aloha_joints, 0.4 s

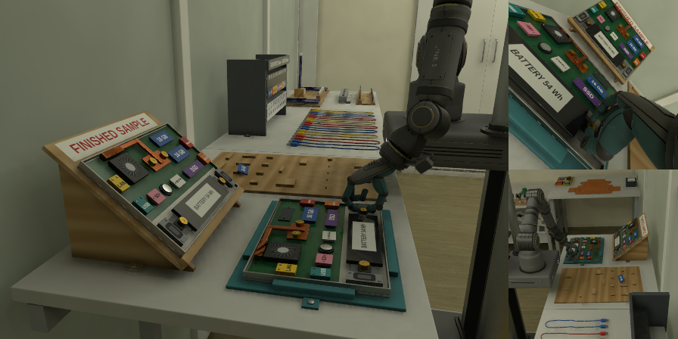R joints -86 42 -7 118 -68 35 144, 228 345 786, 0 0 -100, 100 0 0, 5, tips 14 27 91, 16 49 92, 6 38 58. Torso joints 558. Base. Camera 254 1166 1124, 22 -93 -30, -97 -23 -1
[-1.503, 0.726, -0.124, 2.062, -1.194, 0.603, 2.508, 0.06, 0.014, 0.027, 0.091, 0.016, 0.049, 0.092, 0.006, 0.038, 0.058, 0.558, 0.000, 0.000, 0.000]

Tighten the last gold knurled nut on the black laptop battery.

[-1.505, 0.731, -0.123, 2.059, -1.194, 0.603, 2.512, 0.12, 0.015, 0.024, 0.090, 0.017, 0.055, 0.092, 0.006, 0.038, 0.057, 0.558, 0.000, 0.000, 0.000]
